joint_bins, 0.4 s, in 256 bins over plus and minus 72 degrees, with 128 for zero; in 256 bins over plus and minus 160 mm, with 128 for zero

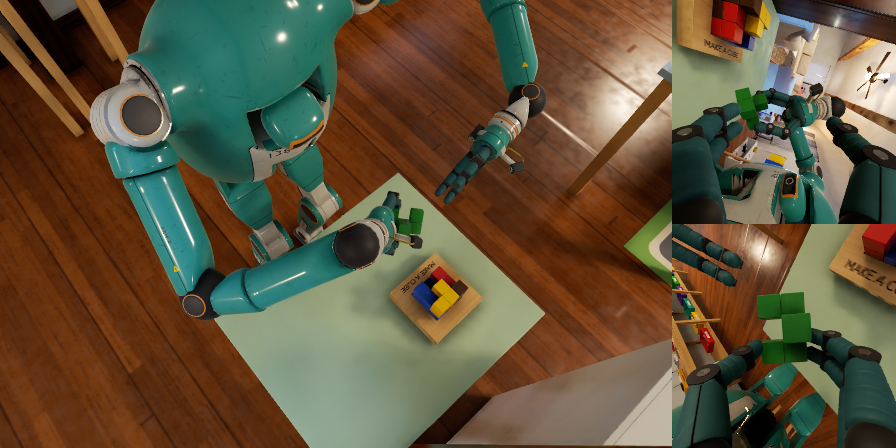R joints 58 27 -35 106 -101 87 -55, 384 55 896, -19 61 -77, 49 -62 -61, 44, tips 0 -31 145, 12 30 146, -12 30 147. L joints 32 74 -30 108 -28 47 -78, 425 163 959, 12 -97 -21, 24 -17 96, 95, tips 0 57 145, 12 -55 147, -12 -55 147. Torso joints 456. Base. Camera 636 -286 1798, -33 25 -91, 65 76 -2

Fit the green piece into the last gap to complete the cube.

115 128 147 126 140 123 182 58 128 128 128 128 128 128 128 128 128 138 124 120 133 121 118 138 192 128 128 128 128 128 128 128 128 128 128 128 128 128
